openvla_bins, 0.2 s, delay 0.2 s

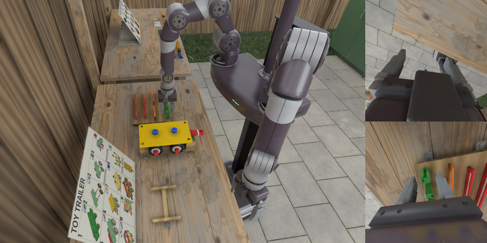R -83 -64 1300, -3 72 69, -99 8 -13, 46. L 199 260 769, -3 73 69, -41 -63 65, 94. Base. Camera 1693, 3 -72 -69

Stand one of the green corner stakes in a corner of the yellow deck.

128 131 131 128 128 128 124 128 128 128 128 128 128 255 128 128 128
